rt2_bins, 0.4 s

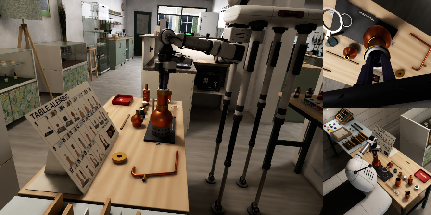R 602 486 258, 0 0 -100, -64 77 0, 18. Base. Camera 566 1442 511, 4 -94 -35, -100 -6 6

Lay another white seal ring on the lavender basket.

0 128 128 118 128 128 128 205 128 128 128
